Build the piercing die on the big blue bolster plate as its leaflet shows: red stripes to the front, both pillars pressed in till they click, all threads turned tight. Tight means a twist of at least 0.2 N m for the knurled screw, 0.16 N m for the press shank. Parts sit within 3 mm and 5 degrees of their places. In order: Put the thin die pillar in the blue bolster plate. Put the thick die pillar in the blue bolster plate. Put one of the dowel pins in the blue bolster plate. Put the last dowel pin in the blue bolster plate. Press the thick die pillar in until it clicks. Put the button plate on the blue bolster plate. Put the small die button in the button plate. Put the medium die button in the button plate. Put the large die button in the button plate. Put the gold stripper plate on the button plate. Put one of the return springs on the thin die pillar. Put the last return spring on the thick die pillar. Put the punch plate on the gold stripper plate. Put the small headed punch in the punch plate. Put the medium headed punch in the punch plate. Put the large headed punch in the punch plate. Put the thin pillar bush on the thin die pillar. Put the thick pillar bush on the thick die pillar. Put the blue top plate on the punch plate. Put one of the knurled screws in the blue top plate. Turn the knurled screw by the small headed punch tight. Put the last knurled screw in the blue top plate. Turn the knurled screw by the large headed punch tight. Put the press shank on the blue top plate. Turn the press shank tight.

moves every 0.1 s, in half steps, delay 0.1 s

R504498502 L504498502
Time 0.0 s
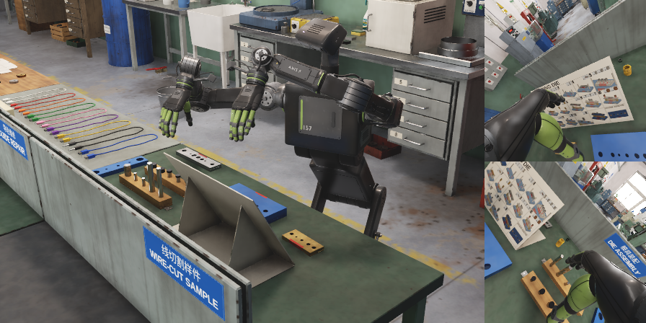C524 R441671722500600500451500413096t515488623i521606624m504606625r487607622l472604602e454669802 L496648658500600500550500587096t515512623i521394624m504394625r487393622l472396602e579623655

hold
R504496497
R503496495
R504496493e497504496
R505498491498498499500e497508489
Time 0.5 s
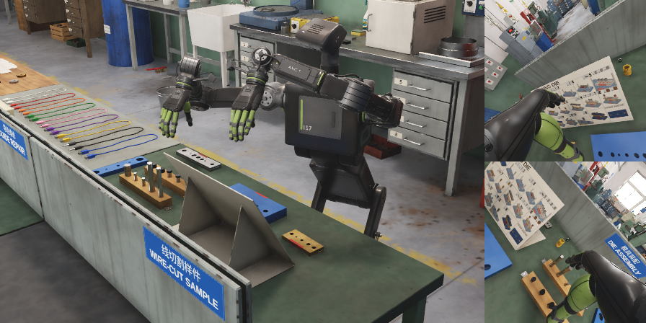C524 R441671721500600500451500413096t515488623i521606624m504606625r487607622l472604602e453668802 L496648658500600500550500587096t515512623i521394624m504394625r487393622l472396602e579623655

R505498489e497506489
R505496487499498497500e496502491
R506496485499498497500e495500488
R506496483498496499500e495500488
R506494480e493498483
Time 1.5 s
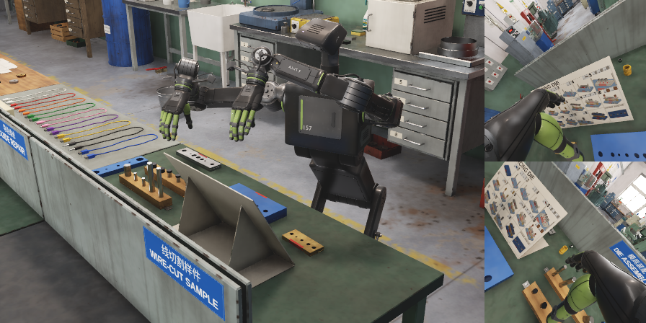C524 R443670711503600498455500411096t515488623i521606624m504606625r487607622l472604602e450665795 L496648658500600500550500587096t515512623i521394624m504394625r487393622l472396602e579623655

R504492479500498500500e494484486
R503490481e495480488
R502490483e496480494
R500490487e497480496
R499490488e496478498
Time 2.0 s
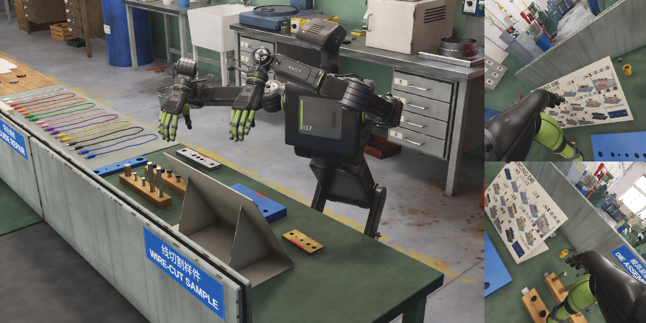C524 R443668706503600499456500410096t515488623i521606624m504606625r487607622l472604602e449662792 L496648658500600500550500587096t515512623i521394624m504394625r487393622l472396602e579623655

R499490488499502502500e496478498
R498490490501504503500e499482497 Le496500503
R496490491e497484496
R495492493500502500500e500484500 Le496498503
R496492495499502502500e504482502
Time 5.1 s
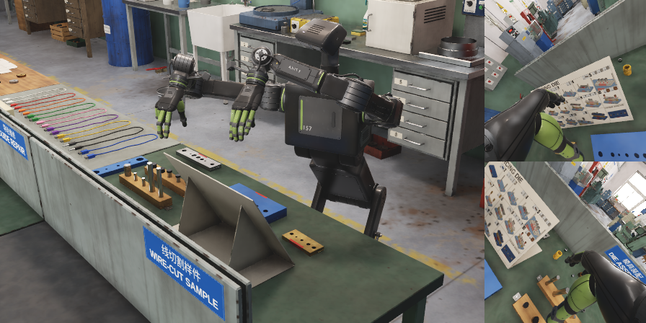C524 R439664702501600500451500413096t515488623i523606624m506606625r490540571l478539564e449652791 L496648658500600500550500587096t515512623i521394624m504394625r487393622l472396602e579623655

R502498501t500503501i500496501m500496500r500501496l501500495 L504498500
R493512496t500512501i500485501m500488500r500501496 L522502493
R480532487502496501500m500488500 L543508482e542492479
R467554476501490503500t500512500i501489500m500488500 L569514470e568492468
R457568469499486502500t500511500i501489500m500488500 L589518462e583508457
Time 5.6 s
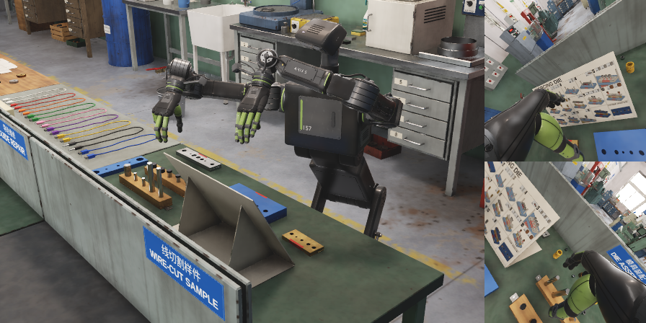C524 R435669701500600501453501411078t515499624i523591625m506595625r490540566l479539559e449652791 L502650655500600499550500587096t515512623i521394624m504394625r487393622l472396602e584622652

R456570473500486500500t500513500i500488500m500488500 L598524458e588520455
R461560475499488502500t500513500i500489500m500488500 L600524459
R471544483499492502500t500511500m500488500 L599522461
R481530488499496502500t500509500i500495500m500495500 L599522461
R492514494497498501500t500502500i500496500m500495500 L600522459
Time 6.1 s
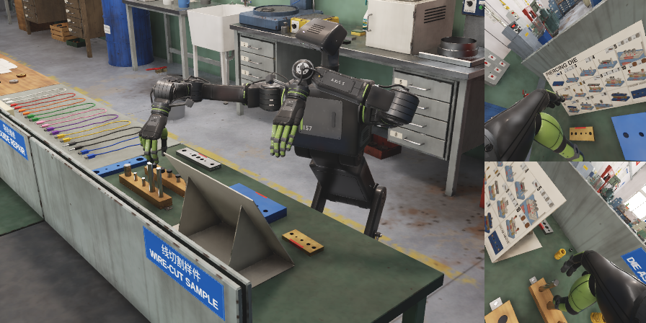C524 R424686694500600501463501407044t515517624i524576626m506576625r490540566l479539559e448655789 L528656643500600499550501587096t515512623i521394624m504394625r487393622l472396602e610627641

Rt500503500 L601522457e600530493
Rt500504499i500497499m500496499 L600522459e605528502
Rt500501500i500499500m500499500 L600522459
Rt500501500 L598522458
Rt500499500 L598522458
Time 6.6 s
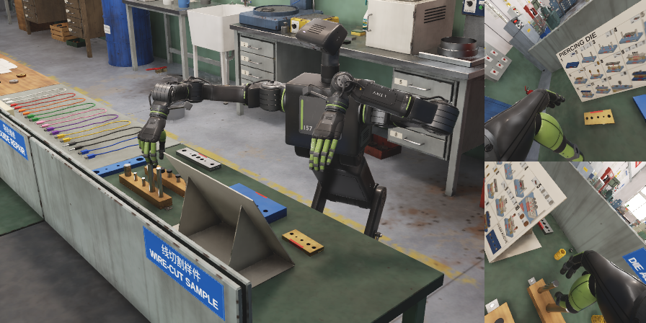C524 R424687693500600500464500407035t515522624i524572625m506572625r490540566l479539559e448656789 L555663631500600500550500587096t515512623i521394624m504394625r487393622l472396602e638636640

R502498501 L598522458
L601524457
L601524457500498500500
L600522459
L598522458
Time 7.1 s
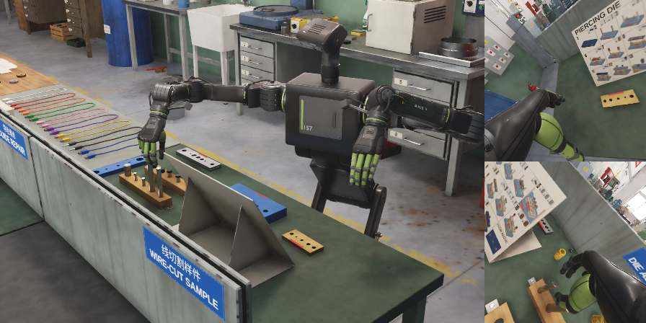C524 R424687693500600500464500407036t515521624i524572626m506572625r490540566l479539559e448656789 L582670619500600500549500587096t515512623i521394624m504394625r487393622l472396602e664647649

L597522460
L588520464
L576516469
L557512477
L537508485
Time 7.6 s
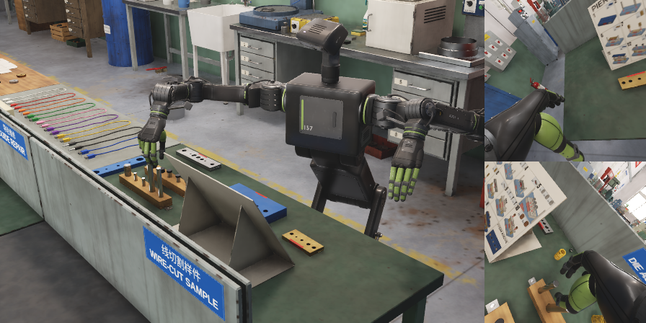C524 R424687693500600500464500407036t515521624i524572626m506572625r490540566l479539559e448656789 L606676608500600500549500587096t515512623i521394624m504394625r487393622l472396602e681654664

L518502491
L506500496
hold
L501498503
hold
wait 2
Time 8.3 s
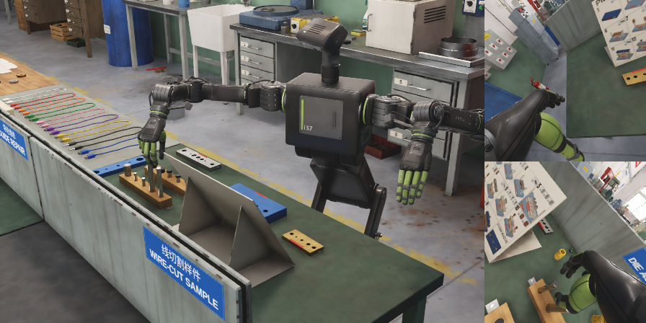C524 R424687693500600500464500407036t515521624i524572626m506572625r490540566l479539559e448656789 L609676606500600500549500587096t515512623i521394624m504394625r487393622l472396602e682654665

R499498502 L501496503
hold
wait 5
R501506498
R503516495500498500500
R503526495
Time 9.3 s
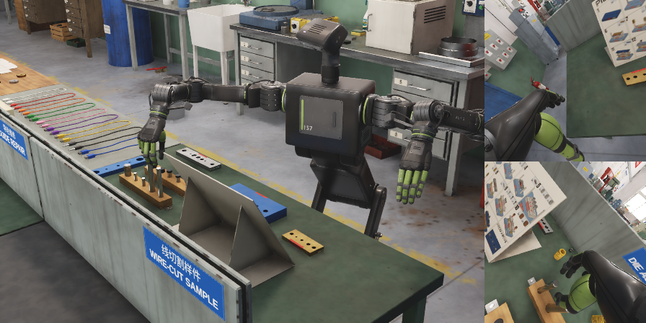C524 R423688693500600500464500407036t515521624i524572626m506572625r490540566l479539559e448656789 L609676607500600500549500587096t515512623i521394624m504394625r487393622l472396602e682654665

R502532496
R503532499
R502526501500500500500
R501518503
R501510503
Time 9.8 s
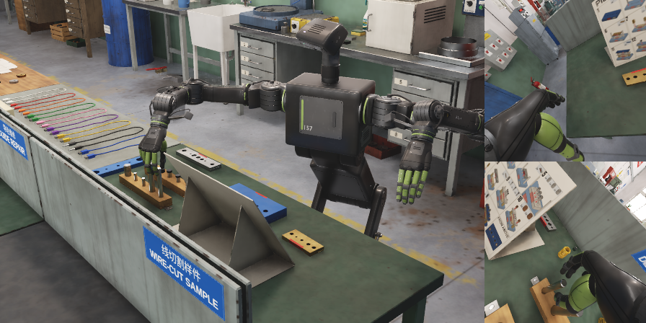C524 R424696692500600500465500407036t515521624i524572626m506572625r490540566l479539559e448658789 L609676607500600500549500587096t515512623i521394624m504394625r487393622l472396602e682654665

R502504501
hold
hold
hold
Rt500504500i500494500m500495500
hold
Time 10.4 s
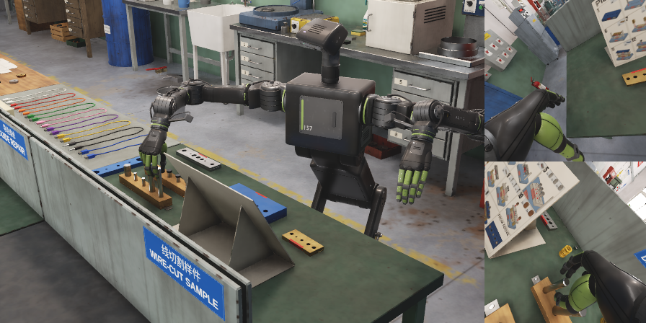C524 R424698692500600500465500407034t515522624i524571626m506571625r490540566l479539559e448658789 L609676607500600500549500587096t515512623i521394624m504394625r487393622l472396602e682654665

Rt500504501i500494500m500495500
Rt500503501i500494500m500495500
Rt500504500i500494500m500495500
Rt500506500i500494500m500495500
Rt500506500i500494500m500495500
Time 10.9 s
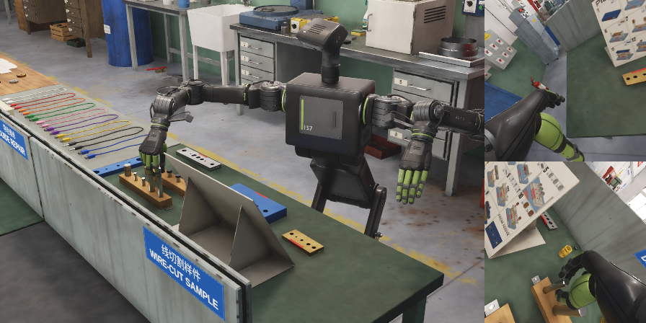C524 R424698692500600500465500407018t515528625i524561626m506563625r490540566l479539559e448658789 L609676607500600500549500587096t515512623i521394624m504394625r487393622l472396602e682654665

Rt500505500i500494500m500495500
Rt500506500i500493500m500495500
Rt500501500i500498500m500495500
Ri499499499m500494500
Rt501510497i498494498m500497498r500500499
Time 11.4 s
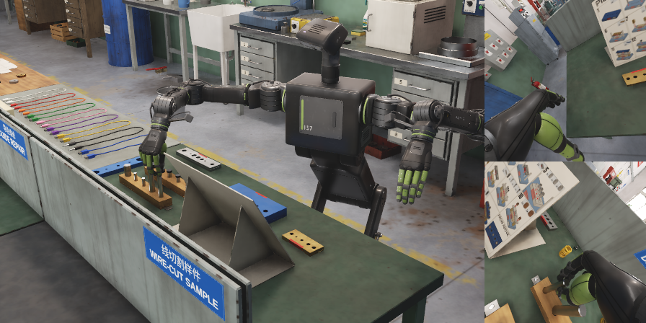C524 R424697692500600500465500407010t515531625i524556626m506557626r490540566l479539559e448658789 L609676607500600500549500587096t515512623i521394624m504394625r487393622l472396602e682654665

Rt502518495i498490497m500495497r500500497l500500498
Rt501519494m500496496
Rm500494497r500500497l501500497
Rt501516495r500500497
Ri497490496m499493497r500500497l501501497
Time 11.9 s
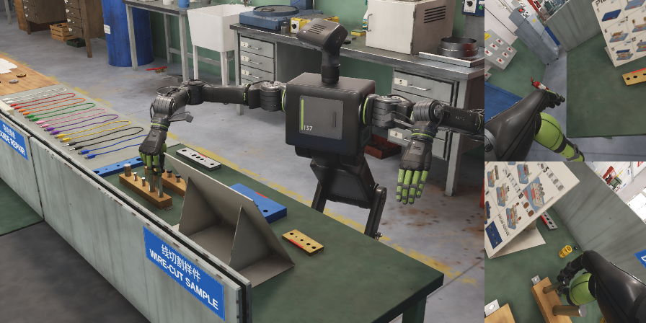C524 R424698692500600500465500407007t515534625i525555626m506557625r490540563l479539556e448658789 L609676607500600500549500587096t515512623i521394624m504394625r487393622l472396602e682654665

Rr500500497
hold
R499490502t503516495r500500497l500500498
R501476503
R502460501t503517494m500493496r499501498l500501498
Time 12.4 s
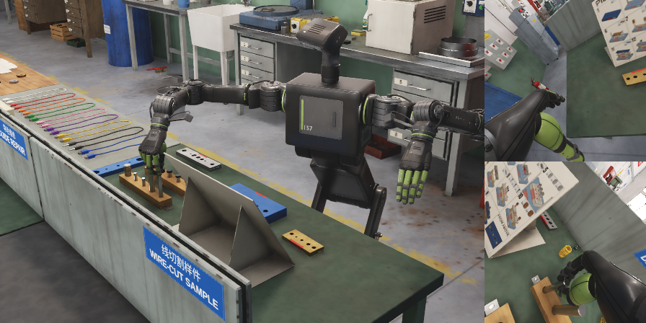C524 R424696692500600500464500407007t515534625i524555626m506557625r491540558l479540553e448658789 L608676606500600500549500587096t515512623i521394624m504394625r487393622l472396602e682654665

R502448501t503519493i498489496m500492496l500501499
R513446497t503521492i497488495m500491495r500501499
R533454492500498500500t503521492r500501499l500501499
R558468483500496500500m500490495
R581480474500496500500r500501499l500501499e498488479
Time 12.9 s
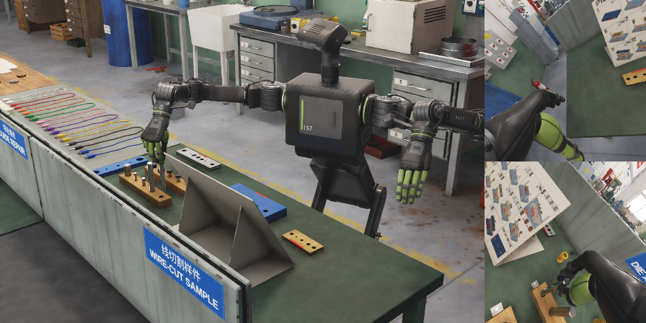C524 R430685690500600500466500406006t515535624i524555626m506557625r490542557l479541551e447656786 L608676607500600500549500587096t515512623i521394624m504394625r487393622l472396602e682654665

R594486470500496500500
R599490470500494500500
R599496470500494500500
R599498470501494498500
R596498471501494498500
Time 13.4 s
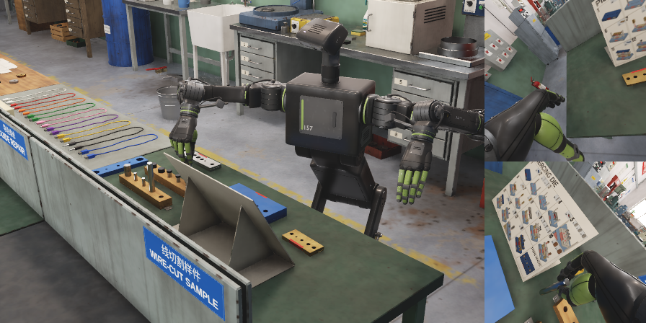C524 R454683682500600500470500405006t515534624i524555626m507557625r490542556l478542551e446654779 L609676606500600500549500587096t515512623i521394624m504394625r487393622l472396602e682654665

R596498471500496500500e497488445
R597498469500496500500e500486435
R597498469500494500500e503490428
R597498469500494500500e508486423
R598498471500494500500
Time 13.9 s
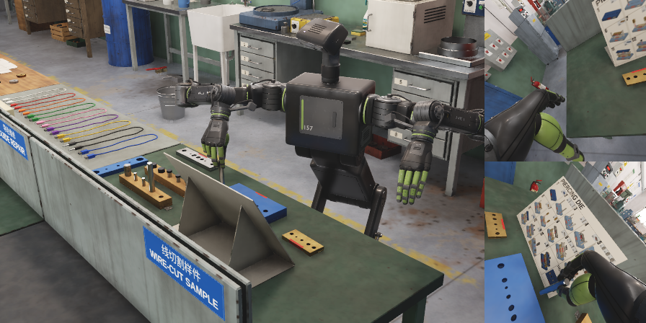C524 R484684672500600501475501403006t515534624i524555626m507557625r490542556l478542551e446651758 L609676606500600500549500587096t515512623i521394624m504394625r487393622l472396602e682654665

R596500471500494500500
R595506472500494500500
R587508475498496499500
R574512477498496499500
R553514484 L500496504
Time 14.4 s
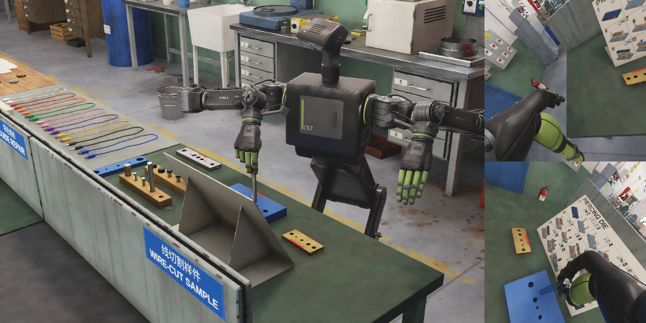C524 R507685664500600500479500402006t515534624i524555626m507557625r490542556l478542551e451649739 L609676606500600500549500587096t515512623i521394624m504394625r487393622l472396602e682654665

R530516493
R512512499
R503502504500498500500
hold
R499496502
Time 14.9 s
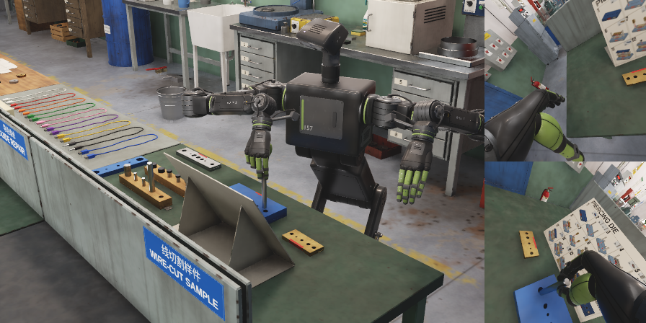C524 R513689663500600500481500402006t515534624i524555626m507557625r490542556l478542551e455651732 L609676607500600500549500587096t515512623i521394624m504394625r487393622l472396602e683654665

hold
hold
hold
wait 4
R498496504e498492504
hold
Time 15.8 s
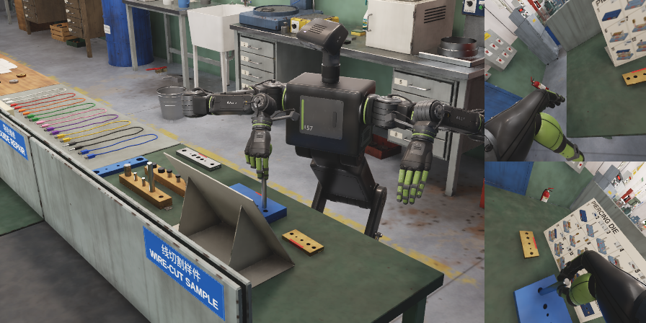C524 R513689662500600500481500402006t515534624i524555626m507557625r490542556l478542551e455651732 L609676606500600500549500587096t515512623i521394624m504394625r487393622l472396602e683654665

R498496504
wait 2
R499498502
R502500501498500499500
R506504501496500500500
R506504501495500502500
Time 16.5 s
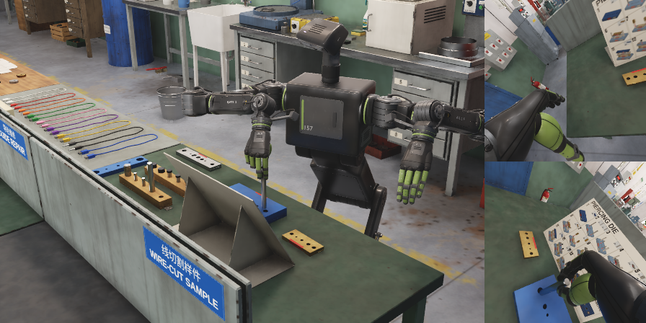C524 R513689662500600499481499402006t515534624i524555626m507557625r490542556l478542551e454650732 L609676606500600500549500587096t515512623i521394624m504394625r487393622l472396602e683654665

R504504502496500500500
R501504503
R498506504
R498508504
R499508502
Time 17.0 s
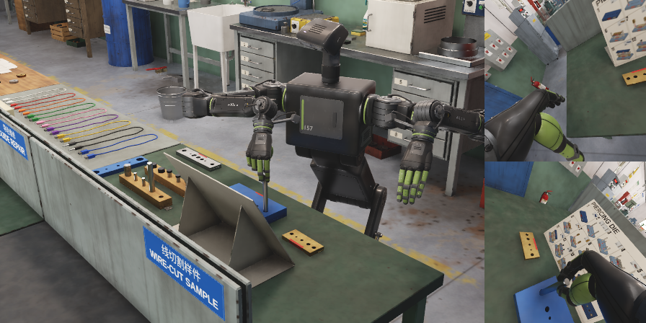C524 R514691662500600497481497402006t515534624i524555626m507557625r490542556l478542551e454652732 L609676606500600500549500587096t515512623i521394624m504394625r487393622l472396602e683654665

R499506502
R501506503
R500508504
R498508504
R498506504
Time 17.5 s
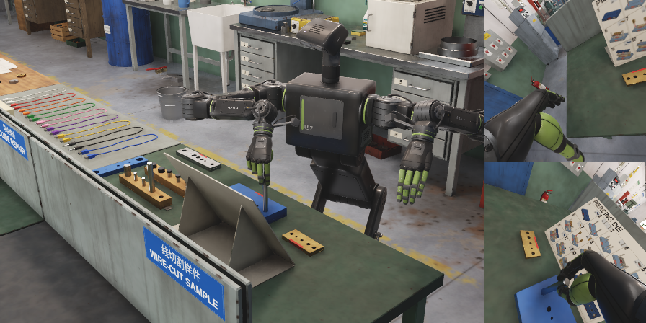C524 R514694662500600497481497402006t515534624i524555626m507557625r490542556l478542551e454653732 L609676606500600500549500587096t515512623i521394624m504394625r487393622l472396602e683654665

R499506502
R499508502
R498508504
hold
R499496502
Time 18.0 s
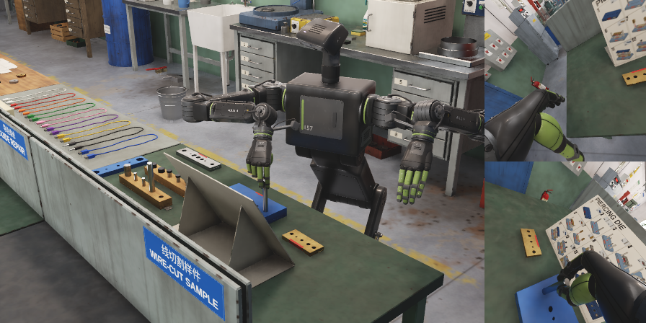C524 R514697662500600497481497402006t515534624i524555626m507557625r490542556l478542551e454655732 L609676606500600500549500587096t515512623i521394624m504394625r487393622l472396602e683654665

R499496502
hold
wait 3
R498498504t504525490i497486494m499487493r499501500
R500502504499500502500t505528489i496485494m499486493
R500504504t505528488i496485494m498485492
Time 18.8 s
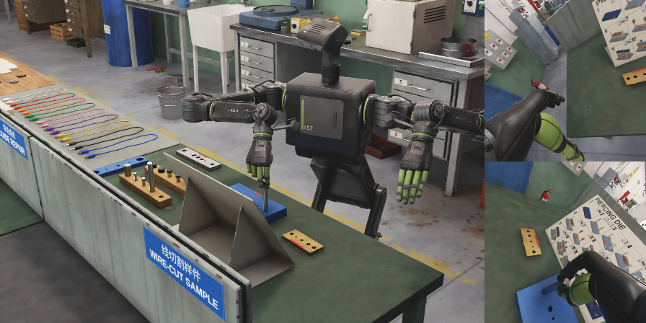C524 R514697662500600497481497402006t515534624i525555626m507557625r490542556l478542551e454655732 L609676606500600500549500587096t515512623i521394624m504394625r487393622l472396602e683654665

R501508503
R499512502i496484493
R498514504i495483493m502492496
R498516504t502525489m502493496
R498518504
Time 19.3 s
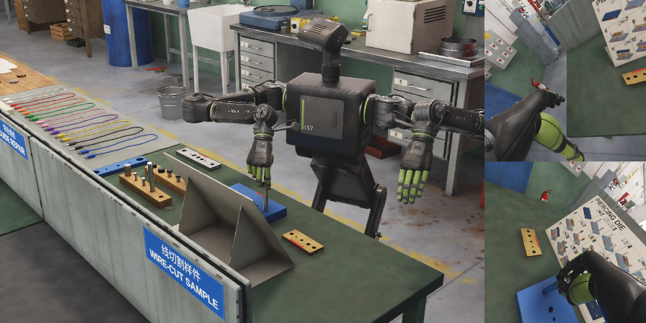C524 R514697662499600496481496402000t517539623i528555626m505551623r490543556l478542551e454656732 L609676607500600500549500587096t515512623i521394624m504394625r487393622l472396602e682654665

R498520504
R499520502
R499520502
hold
hold
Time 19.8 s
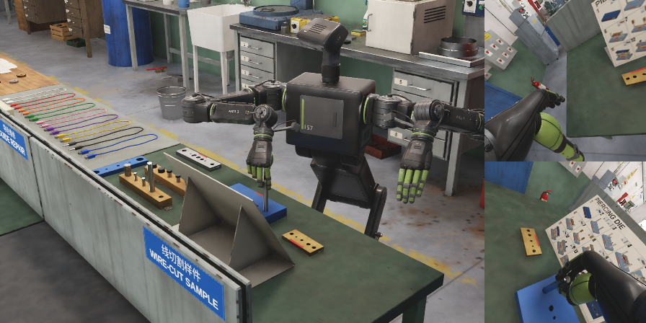C524 R514698662499600495481495402000t517539623i528554626m505550622r490543556l478542551e454656732 L609676607500600500549500587096t515512623i521394624m504394625r487393622l472396602e682654665

R498514499t501518493i494489496m500495498
R498510499t500505498i498497499m500499499
Rt500499500i500501500m500501500
Rt500497500i501503499m500503500
R500508500t500495500i502508500m500506501
Rt499487500i499516499m501518503r500498504l500499501
Rt499486500i496513499m501522504r500499503l501498505
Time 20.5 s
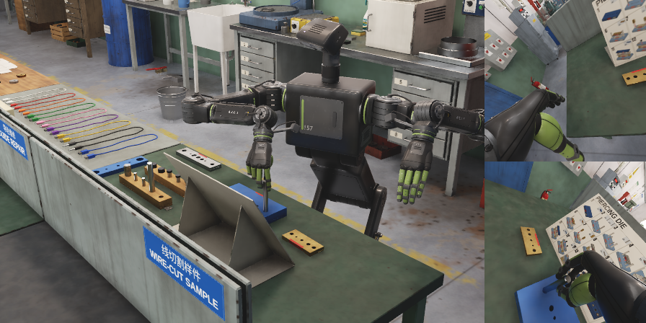C524 R513699662499600497481496402006t517534624i530558626m505552621r490543556l478542551e454656732 L609676607500600500549500587096t515512623i521394624m504394625r487393622l472396602e683654665

Rt499493501i497506500m502515503r500498507l501497505
R500496504t499497501i496502500m501505501l500499505
R498476504t500497500i497504500m500503500r500500503l500499504
R494452504i498504500m500502500r500500502l500500503
R467448517500498500500t500497500r500500502
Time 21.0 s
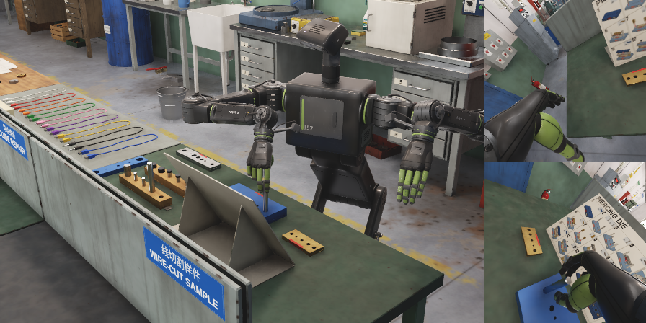C524 R514697662499600497481497402035t515522624i524572625m506572625r490540564l478539557e454656732 L609676606500600500549500587096t515512623i521394624m504394625r487393622l472396602e683654665

R433456531l501500501
R409472541501496498500
R400484546501494498500r500500501e469498610
R400494546500494500500
R401496544500494500500
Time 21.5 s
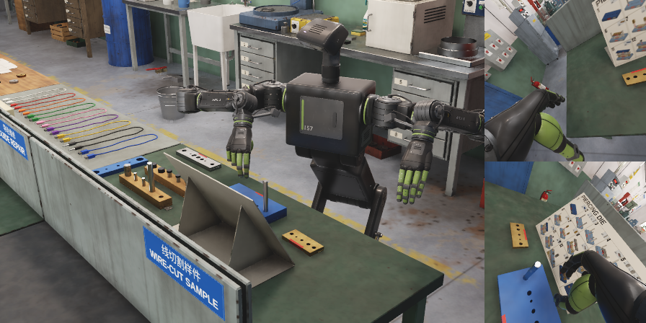C524 R495688670500600497484497401040t515519624i524574626m506574625r490540566l479539559e447653752 L609676607500600500549500587096t515512623i521394624m504394625r487393622l472396602e682655665

R401496544501494498500
R398498545503496499500
R398500545502496501500e505500581
R398498545500494500500
R401498544500494500500
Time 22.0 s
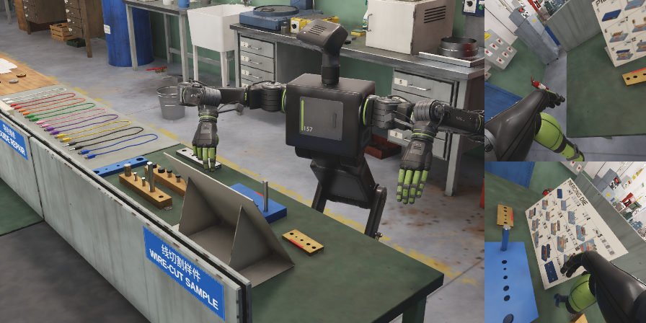C524 R465687683500600498489498401040t515519624i524574626m506574625r490540566l479539559e446655782 L609676607500600500549500587096t515512623i521394624m504394625r487393622l472396602e682654665

R401500544502494501500
R399498543502494501500
R399500543
R401500544500496500500
R401498544500494500500
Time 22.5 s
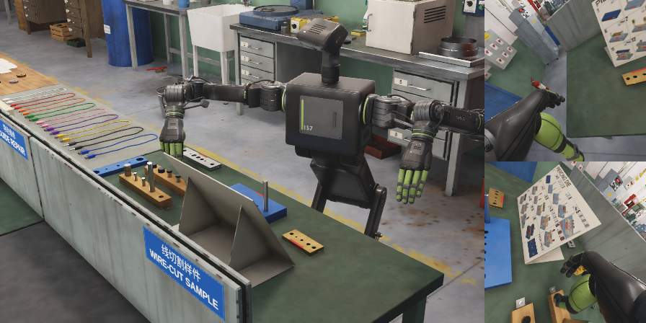C524 R439688693501600499493499400040t515519624i524574626m506574625r490540566l479539559e449656791 L609676607500600500549500587096t515512623i521394624m504394625r487393622l472396602e682654665

R410498539502494501500
R425498531
R448498523501498503500
R467498517
R482498509500498500500
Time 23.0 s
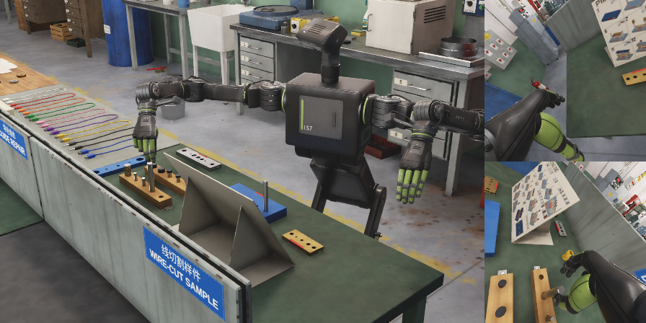C524 R417688703501600500497500400040t515519624i524574626m506574625r490540566l479539559e449657792 L609676607500600500549500587096t515512623i521394624m504394625r487393622l472396602e682654665

hold
hold
hold
hold
R504496500
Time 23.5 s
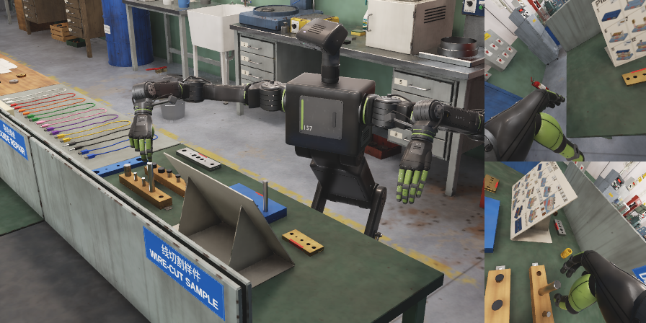C524 R415688704501600500498500400040t515519624i524574626m506574625r490540566l479539559e449657791 L609676607500600500549500587096t515512623i521394624m504394625r487393622l472396602e682654665

hold
hold
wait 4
R501506498
R499516497499500502500
R499526497
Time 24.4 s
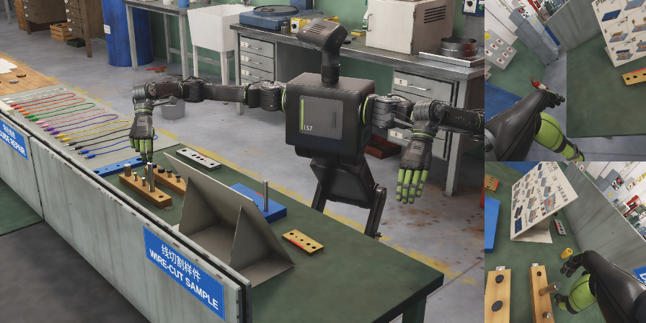C524 R415690703500600500498500400040t515519624i524574626m506574625r490540566l479539559e449657792 L609676607500600500549500587096t515512623i521394624m504394625r487393622l472396602e682654665

R500530500
R500530500
R502524501
R502516501
R501510503
